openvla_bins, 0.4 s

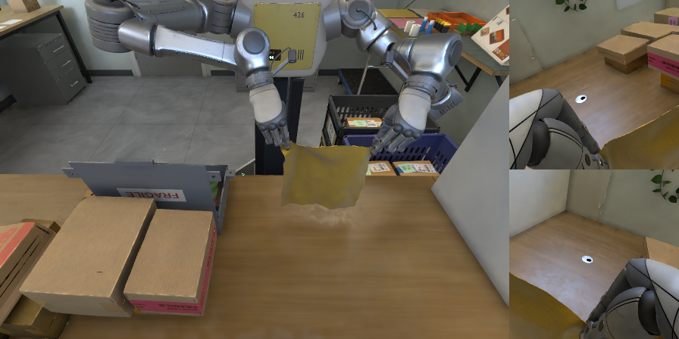R 77 -64 647, 34 68 65, 0 69 -73, 0, tips 17 44 136, 18 55 136, 7 48 68, -11 46 60. L 291 -50 627, -31 64 70, 20 -68 71, 0, tips 17 -43 136, 18 -57 136, 7 -49 67, -11 -47 60. Base. Camera 682, -1 -72 -69

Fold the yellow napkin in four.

129 124 134 128 128 128 0 128 128 128 128 128 128 128 128 128 128 128 128 129 125 134 128 128 128 0 128 128 128 128 128 128 128 128 128 128 128 128 128 128 128
